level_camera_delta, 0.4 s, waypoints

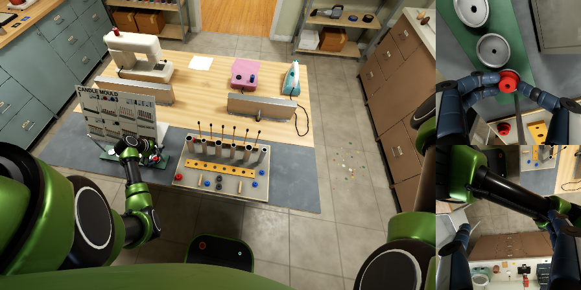R 373 182 67, 0 100 0, 18 0 98, 126, tips 0 -75 146, 12 74 147, -12 74 147. L -327 882 445, 2 100 -1, 61 0 79, 24, tips 0 21 128, 12 -20 129, -12 -20 130. Base. Head 10 59. Camera 1769, 0 86 52, 100 0 0

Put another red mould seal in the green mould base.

R500500500500500500500 L516350522500500500508t500505501i500497501m500497501 B500500500
